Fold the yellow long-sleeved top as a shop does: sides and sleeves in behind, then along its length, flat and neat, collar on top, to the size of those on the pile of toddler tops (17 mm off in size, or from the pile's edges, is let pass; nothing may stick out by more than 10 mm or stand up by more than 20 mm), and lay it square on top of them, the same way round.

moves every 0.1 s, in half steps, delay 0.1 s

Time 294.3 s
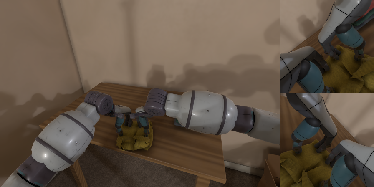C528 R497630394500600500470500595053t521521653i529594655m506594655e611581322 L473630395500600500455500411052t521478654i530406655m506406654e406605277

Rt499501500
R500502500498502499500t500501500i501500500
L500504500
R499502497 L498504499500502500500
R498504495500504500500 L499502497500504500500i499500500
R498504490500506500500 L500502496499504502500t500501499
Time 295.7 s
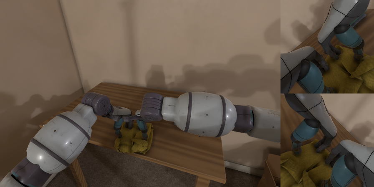C528 R496630387500600500484500599052t521522653i530595655m505595654e610576323 L472630392500600500444500417053t521478653i530406655m506405655e404603275

R496502482498510499500 L500504491499512502500
R498502483500510500500t501499500m501500500 L500502491497512501500i500501499
R498502483500510500500 L500502491498510499500
R498504483498510499500m501500501 L500502491500510500500
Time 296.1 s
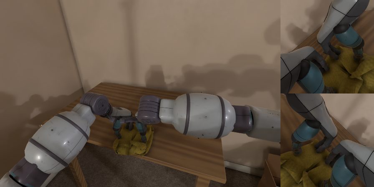C528 R495630383500600500492500600052t521522653i530594655m506594654e609577323 L473630390500600500437500422052t521478653i530406654m506406654e403603274

R497502485498508499500 L500502491500508500500i500501500
R498502487498506499500 L499502493500506500500
R498502492498506499500 L500502496498506499500m499500501
R498502495i499499500 Li500500501
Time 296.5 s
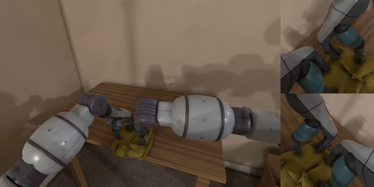C528 R495630380501600500498500600053t522522653i530594655m506595655e607578323 L473630388500600501433500426052t521479653i530406654m506406654e403602273

Rm500499500 Lt501500501
R500504500500500500500t499500500 L500502500
hold
R500502500i500499500
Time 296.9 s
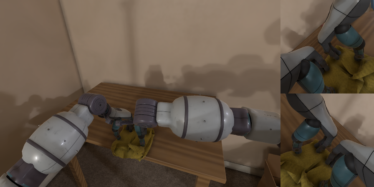C528 R495630380500600500499500600052t521522653i529594655m506594655e607578323 L473630388500600500432500427052t522478654i530406655m505406655e403602273

Lm501500500
hold
Ri501499500m499500499
Lt500500499
hold
Rt501499501 Lm500499500
Lt499500500
hold
Rm501500500
Rm501500501 Lt500501500
Rt500500499 Li501500499
Ri499500500 Lm499500500
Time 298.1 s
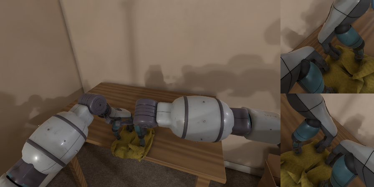C528 R495630380501600500499500600052t522522653i530594655m506594655e607578323 L473630388500600500432500427053t521479653i530406654m506406654e403602273

Rm500499500
hold
hold
Li499500500
Lt501500500i499500501
Ri501500500
Rt500501500 Lm501500500
hold
hold
Lt500500501
Rt500500501
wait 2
Ri499500500m499500500 Li501500500
hold
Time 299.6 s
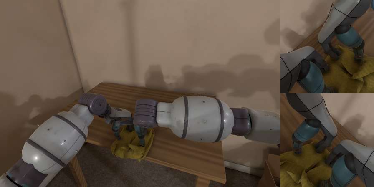C528 R495630379501600500499500600052t521522654i529594655m505594655e607578323 L473630388500600500432500427052t521478653i530406655m506406654e403602273

Lt500500499
Rt500499499 Lm500499500
Ri500499500
hold
Rm501500499
R500500500 L500500500i499500499
R500488500i501500500m501500500 L498488499
R500476500e501482503 L498474499m499500501
R500470500e501478503 L501468498
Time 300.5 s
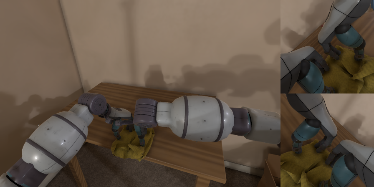C528 R495628379500600500499500600053t521521653i530594655m506594654e607576323 L472629388500600500432500427052t521478653i529406654m506405654e403601274

R501468498e501482503 L501468498i500500501m500501500
R499468497e501484503 L499468497
R498472499e499486502 L498470499
R498484499e497492501 L500482500
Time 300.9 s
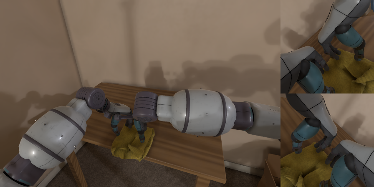C528 R495621379500600500499500600053t521521653i530594655m506594654e607572324 L472622387500600500432500427052t521478653i529406655m506406655e402599275

R500494500e500496500
hold
hold
R498498495502500501500t500498500i500503500m500502500 L498496495503500499500t500502500i500498500m500498500
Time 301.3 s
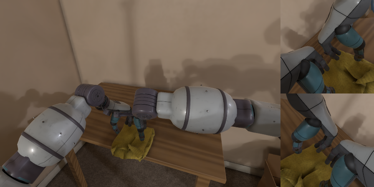C528 R495620379500600500499500600053t521521653i530594655m506594654e607572324 L472620388500600500432500427052t521478653i529406655m506406655e402599275

R497494489506500501500t500494500i500506500m500506500 L495492488505500498500t500506500i500495500m500494500
R493488478511502501500t500491500i500509500m500509500 L491486479508500493500t500509500i500491500m500491500
R491482470513502500500t500489500i500510500m500511500 L486482472510500490500t500511500i500490500m500490500
R487478461521502500500t500489500i500510500m500510500 L481478463515500485500t500511500i500489500m500489500
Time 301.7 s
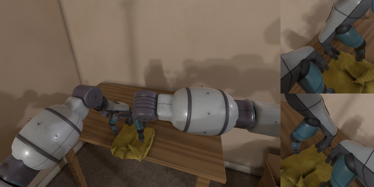C528 R494618376499600505499495600066t521515653i530601655m506601654e608571324 L471618385503600504432505427065t521485653i529399655m506399655e398596268

R487476457523502499500e496482503 L480476457517498484500e441428414
R488482462519500499500e495482502 L483482464514498487500e449422425
R494486474513500500500 L491486475510500490500e468440449
R495496484509502500500 L495494484506500492500e478456461
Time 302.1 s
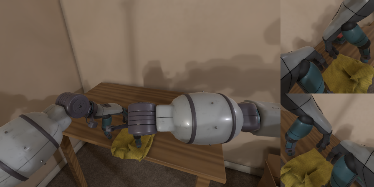C528 R491613368500598520500480598083t521506653i530609655m506610654e607569324 L468613377513598516434520427083t521494653i529390655m506390655e388582253

R494498486507502499500 L493496487506500492500e484470466
R493492483510500498500 L492494485506500492500e488486467
R492490480512500499500 L494492481506500492500e492496468
R493492476514502499500 L494492477510500490500e501544460
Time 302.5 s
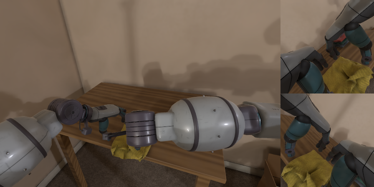C528 R490612365500596528501472596084t521506653i530609655m506610654e606568324 L467612374518596521436527429084t521494653i529390655m506390655e385578246

R490496468519502499500 L491494470514498487500e512598443
R488496464523502499500 L482500466517498484500e523622431
R487500461528502499500e474520498 L480500462521498482500e533626425
R485504460530502498500e469546495 L480504460522498480500
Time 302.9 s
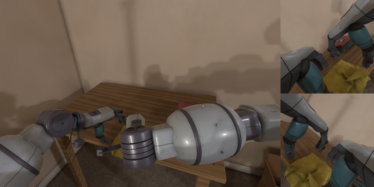C528 R488610359500591542502458591084t521506653i530610655m506610654e601568324 L465610368527591532440542432084t521494653i529390655m506390655e390602232

R485512460530504498500e464556492 L482512461522498480500
R487514461530504498500e463552489 L484516462524498481500
R487518461530504498500e464552487 L486518463525496479500
R488518464530504498500e465550488 L487518466522496480500
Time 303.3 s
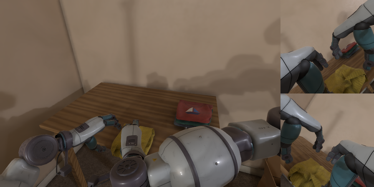C528 R485612351502579561504438579084t521506653i530610655m506610654e594580322 L461612360539578548449562440084t521494653i529390655m506390655e403626215

R489516474526502498500e472540489 L491516475517498484500
R492514482520502497500e483556484 L494514481514500487500
R492512485517502498500e496608466 L497512485513500489500
R495518484519502499500e498626456 L495516484514498487500
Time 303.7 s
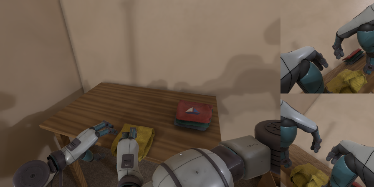C528 R483614346503567574504425567084t521506653i530610655m506610654e590594318 L460615355547566559458575449084t521494653i529390655m506390655e416641207

R498524483526504498500e495592463 L494520481519498485500
R495526484531504496500e489560474 L493526483523500483500
R494528486533502497500e490548476 L494528486524500481500
R497532489533502497500e493546476 L495530488523500478500
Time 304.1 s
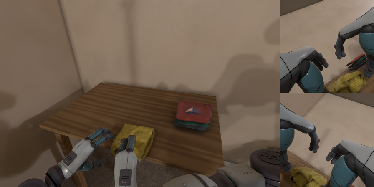C528 R482618343506551586504414551084t521506653i530610655m506610654e588610311 L459618352553551568468586461084t521494653i529390655m506390655e436657204

R498534492531502496500e496548473 L496534491525498479500
R498538492531502496500e497550471 L498538492524498481500
R497542494530500498500e496550469 L499542493524500481500
R497544494530500498500e497550467 L498542495524500481500
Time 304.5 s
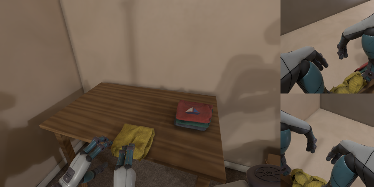C528 R482624341508529595503404529084t521506653i530610655m506610654e587621305 L458624350558529576482596477084t521494653i529390655m506390655e460669207

R497542496529502497500e497548467 L499542497521500482500
R499538497524500497500e498542470 L501538498516500486500
R500530500519500499500e502532476 L501530498515500490500
R500522500514500499500e501526480 L500522500511500492500
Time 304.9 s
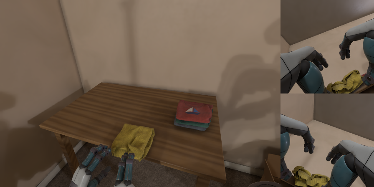C528 R481632340509510599501400510084t521506653i530610655m506610654e587630299 L458632349560510580494600493084t521494653i529390655m506390655e475674212

R500516500510500498500e502522483 L500518500507502495500
R500510500e502516488 L500508500504502497500
L500502500501500498500
hold
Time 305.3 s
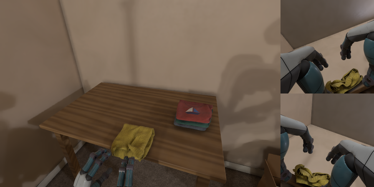C528 R481635340509504600501400504084t521506653i530610655m506610654e587633296 L458634349560503580497600498084t521494653i529390655m506390655e478674214

hold
hold
R501500503 L502502501
R503500506e508510493 L504504505
R506500510e513514489 L505504507497500501500
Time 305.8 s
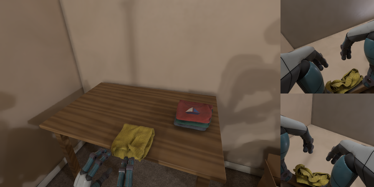C528 R481635341509504600501400504084t521506653i530610655m506610654e588634295 L458635349560503580498600498084t521494653i529390655m506390655e478674214

R508500511e514514491 L507504508
R507498508e513512493 L505504507500500500500
R507500508e511512492 L504504509
R506500510e511510492 L507502508
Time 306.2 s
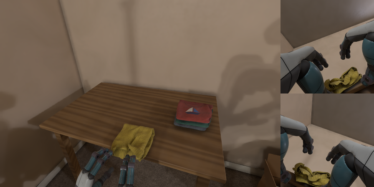C528 R483634343509504600501400504084t521506653i530610655m506610654e590637294 L459636351560504580498600497084t521494653i529390655m506390655e478675215

R506500510e509510491 L507502508
R506498510e509510491 L507502508
R506500510e509510491 L506502510
R506502510e509510491 L506504510
